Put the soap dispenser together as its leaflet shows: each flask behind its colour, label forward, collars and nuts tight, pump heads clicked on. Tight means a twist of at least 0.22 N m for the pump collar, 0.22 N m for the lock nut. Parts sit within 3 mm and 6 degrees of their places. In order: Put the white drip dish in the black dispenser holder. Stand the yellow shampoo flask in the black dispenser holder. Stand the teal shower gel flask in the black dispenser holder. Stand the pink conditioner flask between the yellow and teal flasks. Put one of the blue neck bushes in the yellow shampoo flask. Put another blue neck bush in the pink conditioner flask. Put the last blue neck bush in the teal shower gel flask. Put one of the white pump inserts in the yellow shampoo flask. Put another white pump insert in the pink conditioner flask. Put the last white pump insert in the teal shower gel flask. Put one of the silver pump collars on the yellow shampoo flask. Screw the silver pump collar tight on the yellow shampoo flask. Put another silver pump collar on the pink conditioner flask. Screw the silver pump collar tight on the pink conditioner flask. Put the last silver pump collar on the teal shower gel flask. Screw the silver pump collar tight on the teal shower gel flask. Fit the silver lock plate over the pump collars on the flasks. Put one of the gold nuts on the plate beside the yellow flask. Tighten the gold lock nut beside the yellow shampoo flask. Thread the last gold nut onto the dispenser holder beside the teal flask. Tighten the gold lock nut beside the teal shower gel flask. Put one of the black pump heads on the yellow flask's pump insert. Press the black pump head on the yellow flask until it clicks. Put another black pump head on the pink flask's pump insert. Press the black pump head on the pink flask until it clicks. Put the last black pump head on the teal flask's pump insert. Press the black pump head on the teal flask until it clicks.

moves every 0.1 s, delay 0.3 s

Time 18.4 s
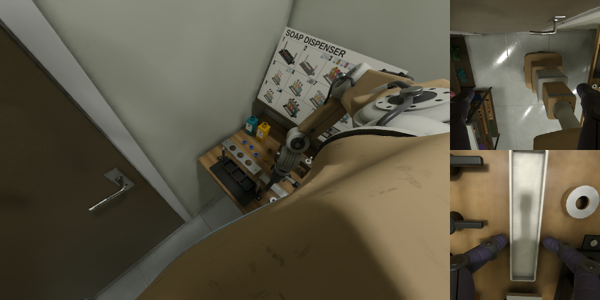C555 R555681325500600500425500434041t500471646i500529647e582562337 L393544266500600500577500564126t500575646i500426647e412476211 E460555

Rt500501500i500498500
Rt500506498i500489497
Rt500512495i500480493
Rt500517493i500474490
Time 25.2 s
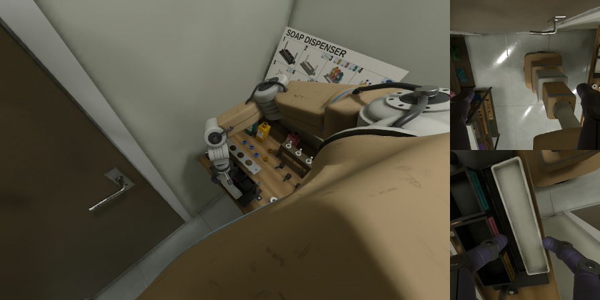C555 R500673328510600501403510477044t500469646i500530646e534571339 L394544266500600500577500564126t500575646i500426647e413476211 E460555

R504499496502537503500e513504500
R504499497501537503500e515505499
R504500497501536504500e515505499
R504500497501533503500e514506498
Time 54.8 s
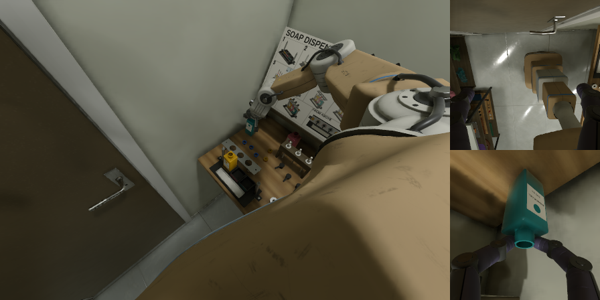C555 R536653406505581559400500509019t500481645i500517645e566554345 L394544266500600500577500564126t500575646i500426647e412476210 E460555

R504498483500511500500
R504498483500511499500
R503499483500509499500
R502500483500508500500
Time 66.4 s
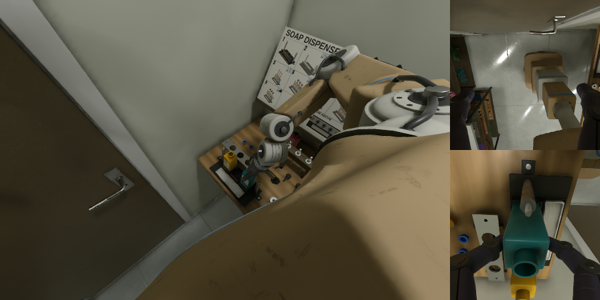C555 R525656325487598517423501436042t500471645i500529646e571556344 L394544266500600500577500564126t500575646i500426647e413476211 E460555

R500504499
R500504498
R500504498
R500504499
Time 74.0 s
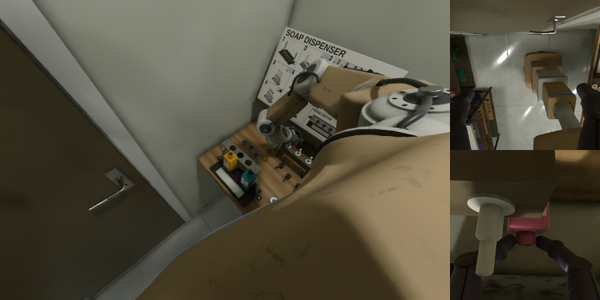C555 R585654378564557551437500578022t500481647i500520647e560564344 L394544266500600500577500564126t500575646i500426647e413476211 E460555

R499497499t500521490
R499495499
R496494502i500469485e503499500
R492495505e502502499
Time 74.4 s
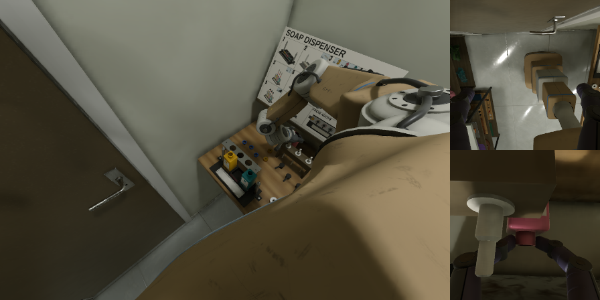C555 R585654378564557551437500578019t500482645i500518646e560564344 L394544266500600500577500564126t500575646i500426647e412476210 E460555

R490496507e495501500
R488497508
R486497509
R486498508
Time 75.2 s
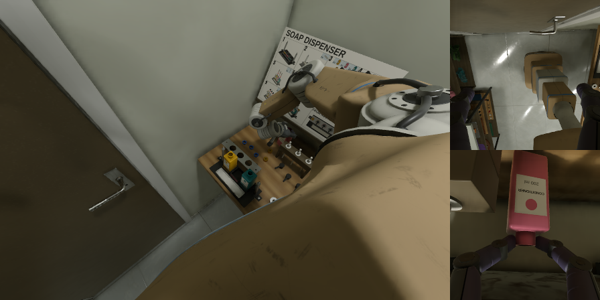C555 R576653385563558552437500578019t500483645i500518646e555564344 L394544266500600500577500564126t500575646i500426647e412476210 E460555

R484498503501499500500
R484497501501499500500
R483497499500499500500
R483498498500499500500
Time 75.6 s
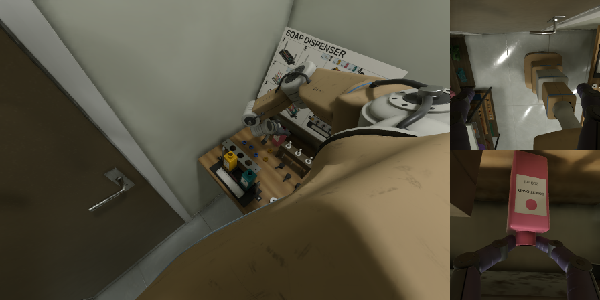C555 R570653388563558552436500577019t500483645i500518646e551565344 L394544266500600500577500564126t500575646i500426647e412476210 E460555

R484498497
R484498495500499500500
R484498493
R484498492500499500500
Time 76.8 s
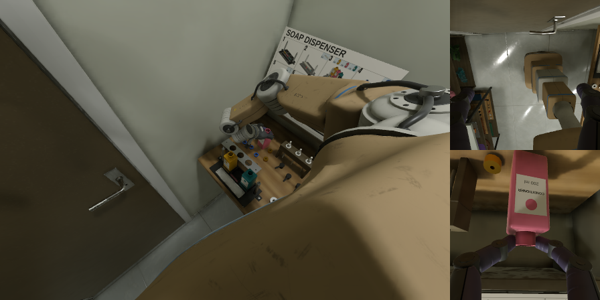C555 R550653382561558555433499575019t500483645i500518646e535568341 L394544266500600500577500564126t500575646i500426647e413476210 E460555

R500501498
R501500498
hold
hold
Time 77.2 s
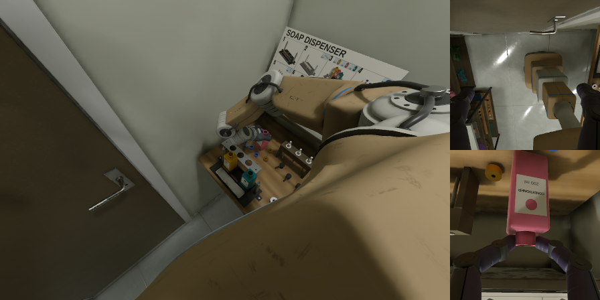C555 R548654381561557555434499575019t500483645i500518646e531568339 L394544266500600500577500564126t500575646i500426647e413476210 E460555

Rt500516494i500476490
Rt500505498i500491497
Rt500499500i500501500
Rt500497500i500503500
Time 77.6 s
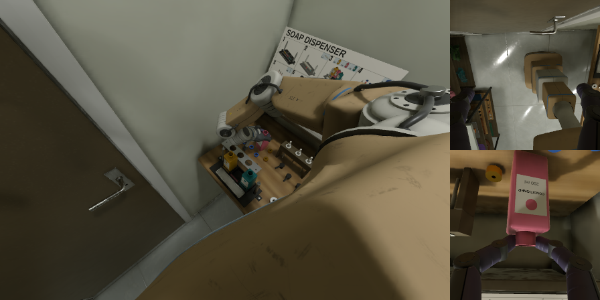C555 R548654381561557555434499575019t500483645i500518646e531568339 L394544266500600500577500564126t500575646i500426647e413476211 E460555

Rt500495500i500505500
Rt500482500i500517500
Rt500482500i500517500
Rt500487500i500513500
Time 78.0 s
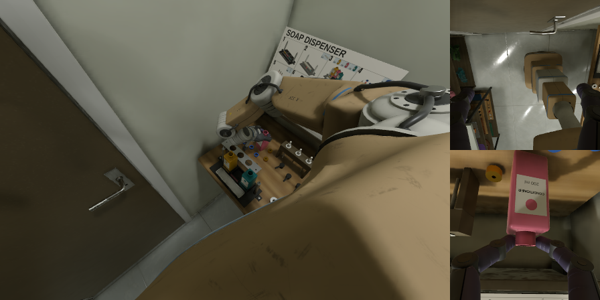C555 R548654381561558555434500575025t500480646i500521647e531568339 L394544266500600500577500564126t500575646i500426647e413476211 E460555

Rt500496500i500505500
hold
R500497499
R500490499498499501500
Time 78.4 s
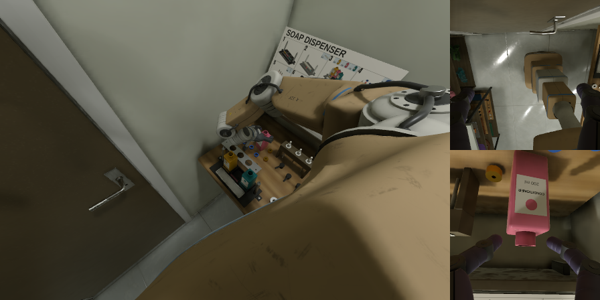C555 R548654380561558554434500575058t500462646i500537647e531568339 L394544266500600500577500564126t500575646i500426647e413476210 E460555

R501483499495497502500e508477512
R503483499488493508500e527460521
R504487499480488513500e553453523
R504490497476484517500e574459514
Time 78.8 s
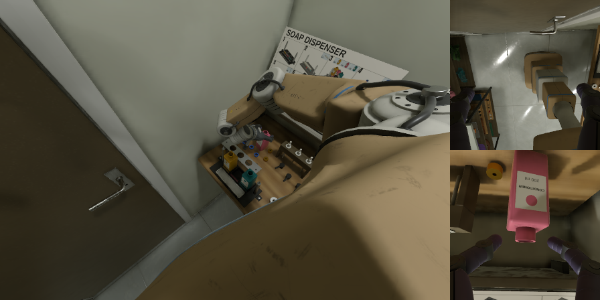C555 R548651381559560554432501573058t500463646i500537647e533564342 L394544266500600500577500564126t500575646i500426647e413476210 E460555

R503490497476481519500e588469501
R503490498478480521500e588481487
R503489498481478520500e571484481
R501488495486473512500e548488483
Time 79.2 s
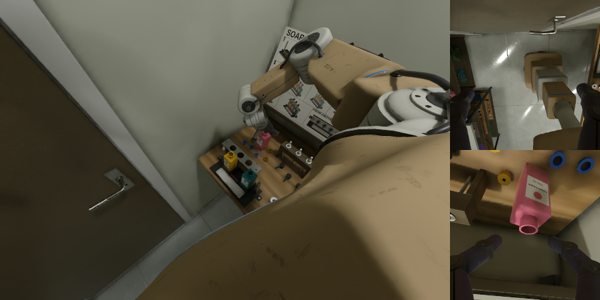C555 R549648380536583542419506559058t500463646i500537647e553549348 L394544266500600500577500564126t500575646i500426647e413476210 E460555

R499490492492469502500e523494490
R500496490496467496500
R502502490498467493500
R505506495499466491500
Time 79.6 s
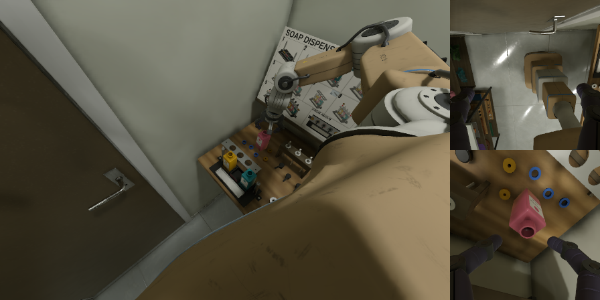C555 R548644378506596527403499525058t500463646i500537647e582542342 L393544266500600500577500564126t500575646i500426647e412476211 E460555

R507508501499468491500
R506507503499473493500
R504504503500479495500
R501501501500489497500
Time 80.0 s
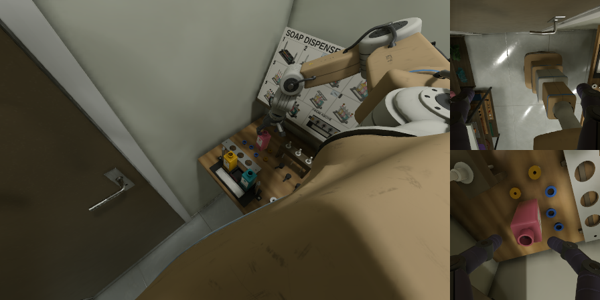C555 R550646376503597525404510475058t500463646i500537647e585542340 L393544266500600500577500564126t500575646i500426647e412476211 E460555

R500499499
hold
hold
hold
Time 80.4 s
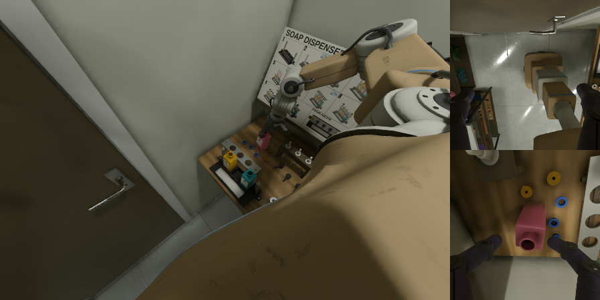C555 R551649377503597525414516451058t500463646i500537647e585543340 L393544266500600500577500564126t500575646i500426647e412476210 E460555

hold
R498506501501500500500
R497515503501499501500
R497518505500499502500
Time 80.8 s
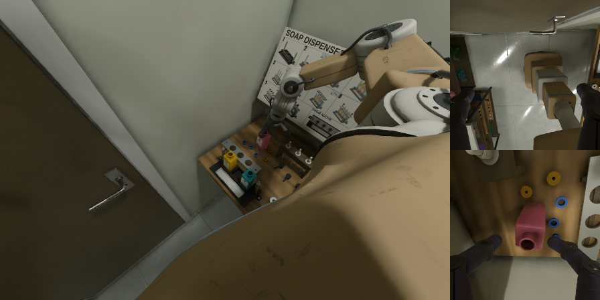C555 R551649377503597525414516452058t500463646i500537647e585543341 L393544266500600500577500564126t500575646i500426647e412476210 E460555

R497517505499500503500e492513502
R497515503497500505500e496512500
R498511501496500507500e499510499
R499509502496500508500
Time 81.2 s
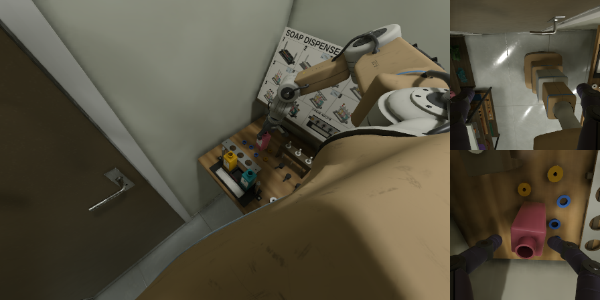C555 R550656380501597525414513451058t500463646i500537647e581547342 L393544266500600500577500564126t500575646i500426647e412476210 E460555

R500507502497500507500
R499504501
R499500499500500502500
hold
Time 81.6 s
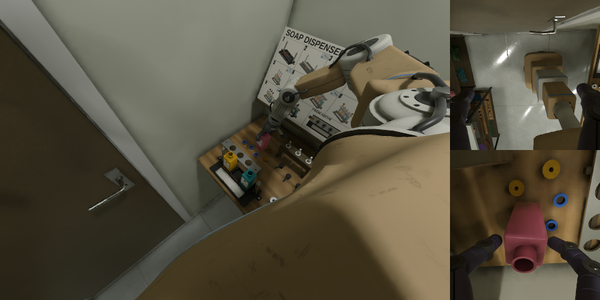C555 R549661381492598519413503451058t500463646i500537647e581550341 L394544266500600500577500564126t500575646i500426647e412476210 E460555

hold
Rt500505500i500495500
hold
Rt500505500i500495500
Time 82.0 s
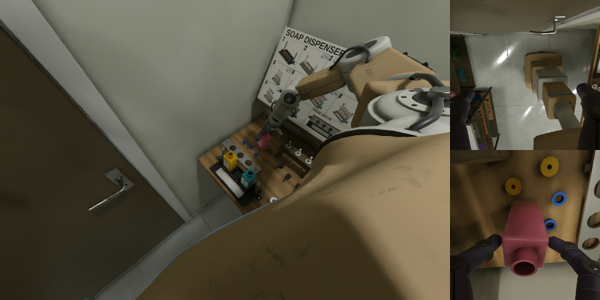C555 R548662381489598519413500451058t500463646i500537647e581551341 L393544266500600500577500564126t500575646i500426647e412476210 E460555

Rt500505500i500495500
Rt500505500i500495500
Ri500495500
Rt500504499i500492498
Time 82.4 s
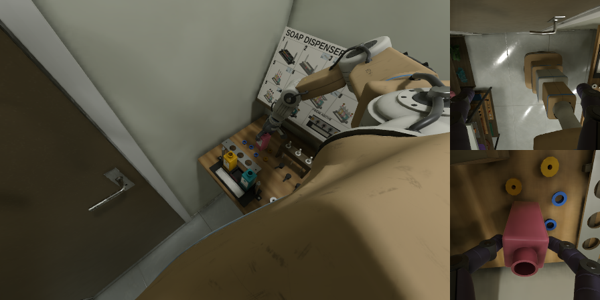C555 R549662381489598519413500451047t500468646i500532647e581551341 L393544266500600500577500564126t500575646i500426647e412476210 E460555

Rt500512497i500480494
Rt500520493i500469488
Rt500522493i500468488
R500496498t500523492i500468488
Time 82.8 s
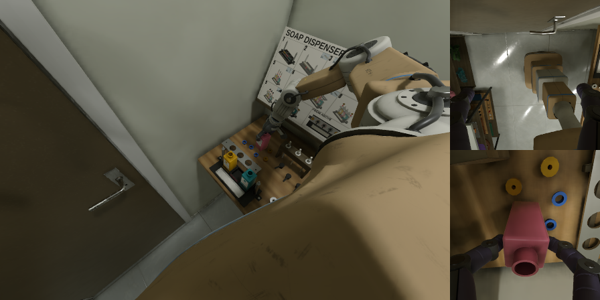C555 R549662381489598519413500451044t500470646i500530647e581551341 L393544266500600500577500564126t500575646i500426647e412476210 E460555

R498489498
R495481496500499500500
R486473488500496500500t500522493
R478469478500494500500
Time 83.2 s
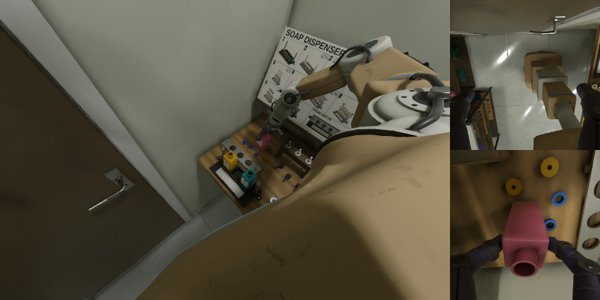C555 R548661381489598519413500451042t500471645i500529646e582550341 L393544266500600500577500564126t500575646i500426647e412476210 E460555

R477468469499492499500
R480469462499492499500
R481477456499492500500
R478487452499493500500
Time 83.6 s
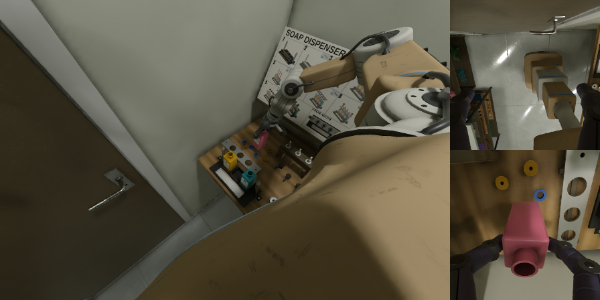C555 R541649373488598518417500444042t500471645i500529646e586545339 L393544266500600500577500564126t500575646i500426647e412476210 E460555

R474499453
R470507455e470506515
R467513458
R467514463
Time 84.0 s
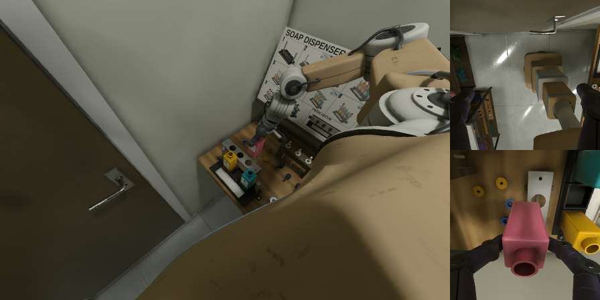C555 R532643357487598517423500437042t500471645i500529646e588543339 L393544266500600500577500564126t500575646i500426647e412476211 E460555

R473513469
R480510478
R489505487
hold
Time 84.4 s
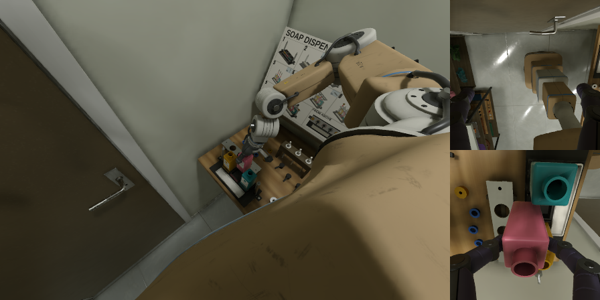C555 R518649339487598516423500437042t500471645i500529646e569550346 L394544266500600500577500564126t500575646i500426647e413476211 E460555

hold
hold
hold
hold
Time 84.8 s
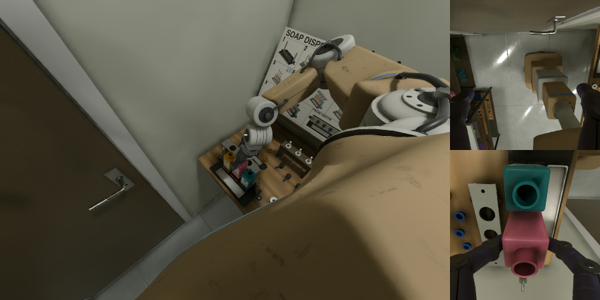C555 R515651336487598516423500437042t500471645i500529646e565552347 L394544266500600500577500564126t500575646i500426647e413476211 E460555

hold
R500499500
hold
R500498499
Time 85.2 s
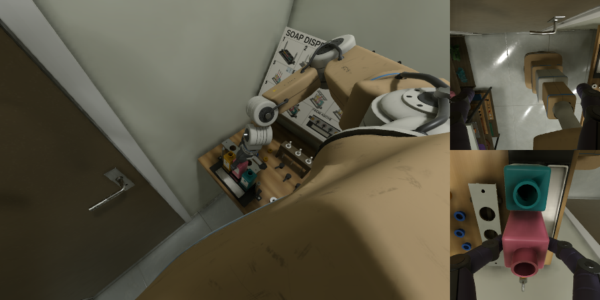C555 R515651336487598516423500436042t500471645i500529646e565552346 L394544266500600500577500564126t500575646i500426647e413476211 E460555

hold
hold
R499500498
R499502498501499500500
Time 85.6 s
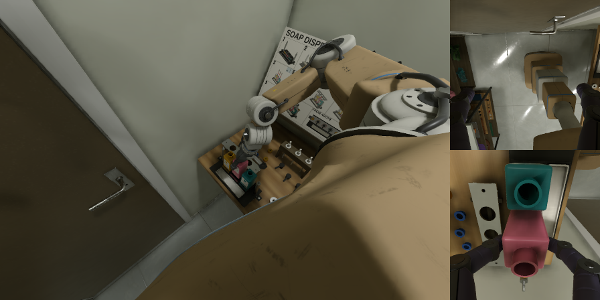C555 R515651336487598516423500436042t500471645i500529646e565552346 L394544266500600500577500564126t500575646i500426647e413476211 E460555

R500503498
R500503498500499500500
R500503498
R500502499
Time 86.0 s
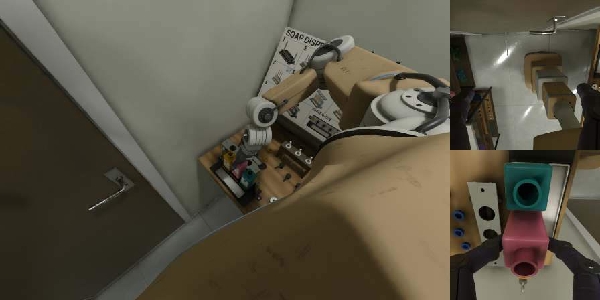C555 R515652336487598516423500436042t500471645i500529646e565552346 L394544266500600500577500564126t500575646i500426647e413476211 E460555

R499501499
R499501498
R500501498
R501502498
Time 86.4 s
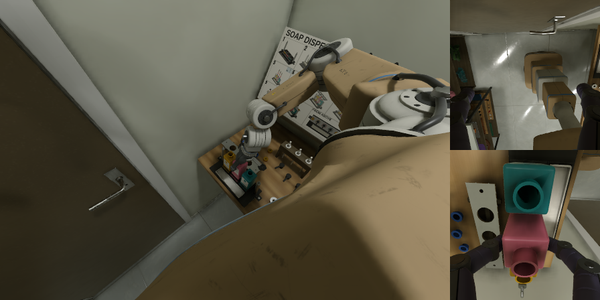C555 R515654336487598516424500435042t500471645i500529646e564553346 L394544266500600500577500564126t500575646i500426647e413476211 E460555

R500504498
R500504499
R500504499
R500504498
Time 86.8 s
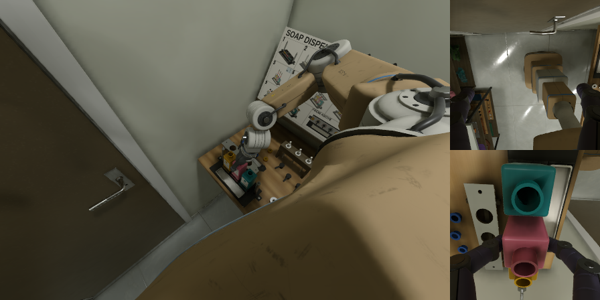C555 R515656336487598516424500435042t500471645i500529646e564555346 L394544266500600500577500564126t500575646i500426647e413476211 E460555

R500504498
R500504499
R500504499
R500503498
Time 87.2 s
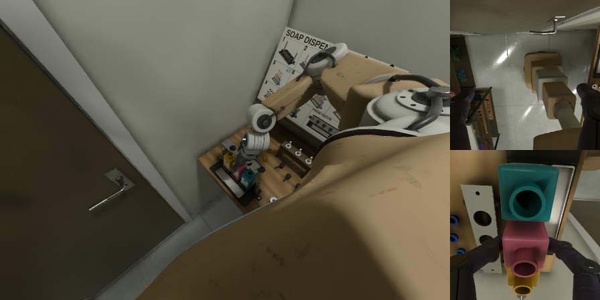C555 R515658336487598516424500435042t500471645i500529646e564556346 L394544266500600500577500564126t500575646i500426647e413476211 E460555

R500502498
hold
R500498499
hold
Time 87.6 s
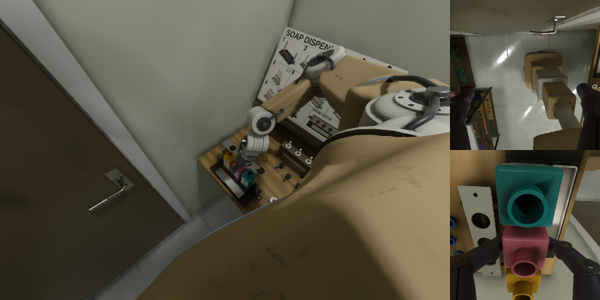C555 R515660336487598516424500435042t500471645i500529646e563557345 L394544266500600500577500564126t500575646i500426647e413476211 E460555

hold
hold
hold
hold
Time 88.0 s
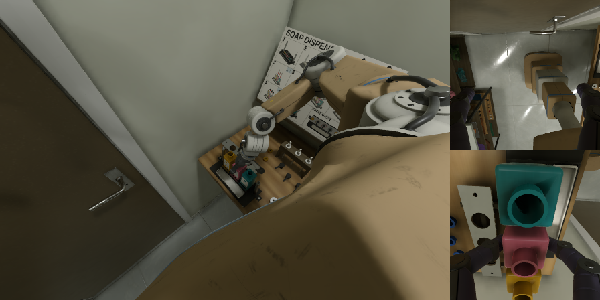C555 R515660336487598516424500435042t500471645i500529646e564557345 L394544266500600500577500564126t500575646i500426647e413476211 E460555

Ri500469489
Rt500510497i500485496
Rt500499500i500500501
Rt500498500i500502500
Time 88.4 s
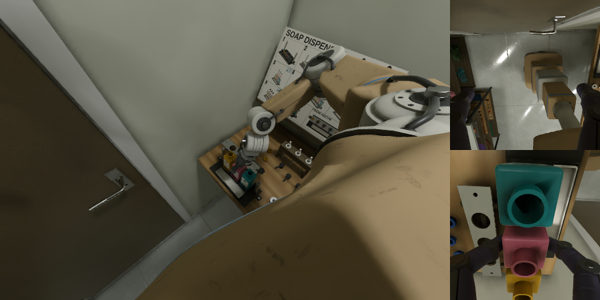C555 R515660336487598516424500435042t500471645i500529646e564557345 L394544266500600500577500564126t500575646i500426647e413476211 E460555

Rt500496500i500504500
hold
hold
Rt500499500i500502500
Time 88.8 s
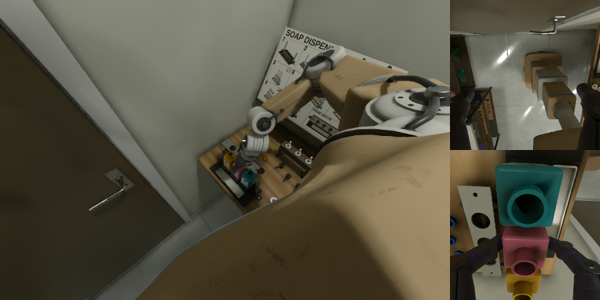C555 R515660336487598516424500435046t500468646i500531647e564557345 L394544266500600500577500564126t500575646i500426647e413476211 E460555

Rt500499500
R500492498
R500481498
R500473499
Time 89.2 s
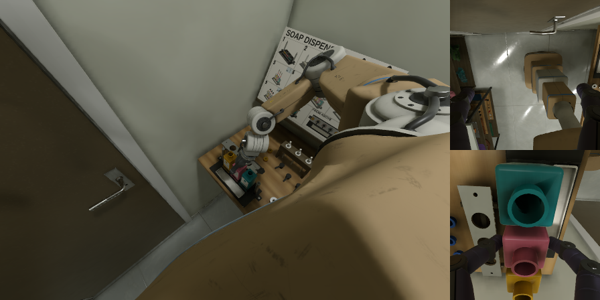C555 R515660336487598516424500435051t500466645i500534646e564557345 L394544266500600500577500564126t500575646i500426647e413476211 E460555

R500472500
R498472508500503500500
R497474520499507500500
R500483534497510500500
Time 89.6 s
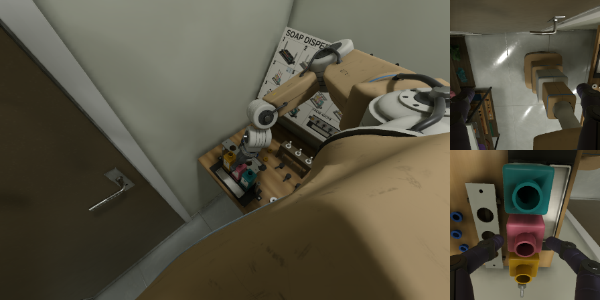C555 R515652336486598516424500435053t500465645i500534646e565554346 L394544266500600500577500564126t500575646i500426647e413476211 E460555

R506493545495513499500
R513505547495514498500
R518516544495514498500e496501501
R521524540494514498500e492507501
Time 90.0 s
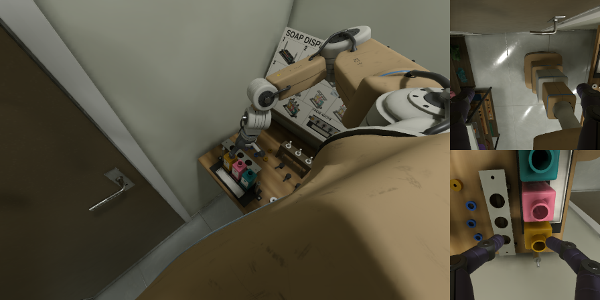C555 R515644348488598514417498445053t500465645i500534646e568547347 L394544266500600500577500564126t500575646i500426647e413476211 E460555

R523529536495514497500
R525534531496514497500
R525537528496514497500
R522532522497511497500
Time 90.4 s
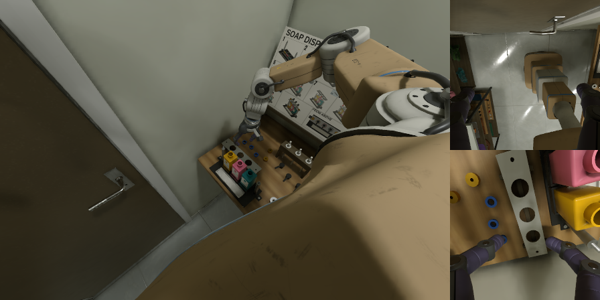C555 R523652367494600507407496464053t500465645i500534646e568548346 L394544266500600500577500564126t500575646i500426647e413476211 E460555

R517525514498506497500
R510516507499503498500
R504505502
hold
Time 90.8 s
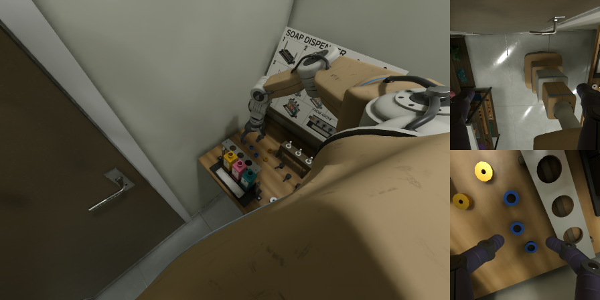C555 R534669379499600500402499482053t500465645i500534646e557560345 L394544266500600500577500564126t500575646i500426647e412476210 E460555

hold
hold
hold
hold
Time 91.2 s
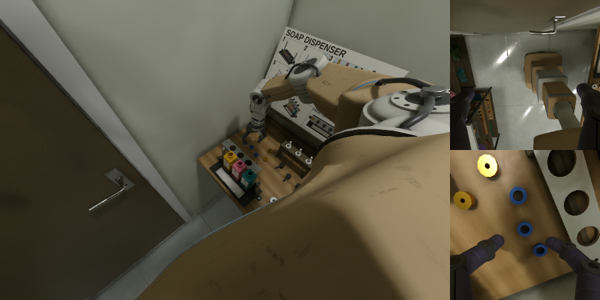C555 R535671380500600500401500483053t500465645i500534646e555562345 L394544266500600500577500564126t500575646i500426647e412476210 E460555

R500498497
hold
hold
R501500498i500499500
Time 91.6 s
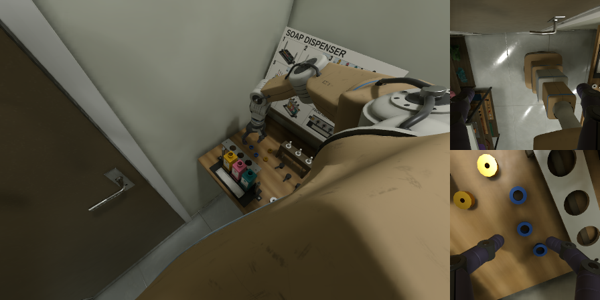C555 R535671380500600500401500483053t500465645i500534646e555562345 L394544266500600500577500564126t500575646i500426647e413476210 E460555

R501507499t500504500i500495500
R500514499
R500516498t500504500i500495500
R500515498t500504500i500495500
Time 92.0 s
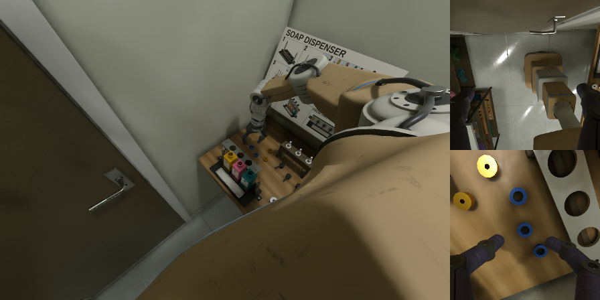C555 R535671380500600500401500483052t500465645i500534646e556562345 L394544266500600500577500564126t500575646i500426647e412476210 E460555

R501513498t500504500
R500509498t500500501i500499500
R500504498t500505499i500491498
Rt500502500i500499500
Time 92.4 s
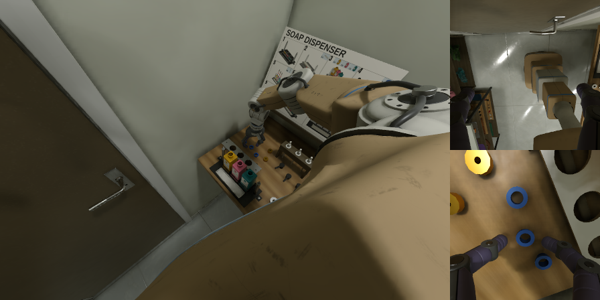C555 R535680380500600499401500483040t500471645i500528646e549570341 L394544266500600500577500564126t500575646i500426647e413476210 E460555

Rt500507499i500490498
Rt500513497i500483495
Rt500514496i500482494
Rt500511497i500487496
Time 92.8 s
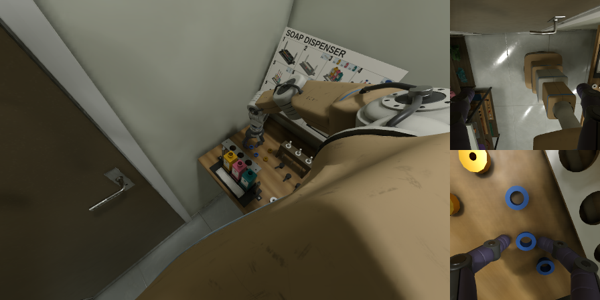C555 R535681380500600500401500483034t500473645i500523645e547572341 L394544266500600500577500564126t500575646i500426647e413476211 E460555

R499497497t500506499i500493499
R500489497
R500479497500499500500t500506499i500492498
R497470494500494500500t500507499i500490497
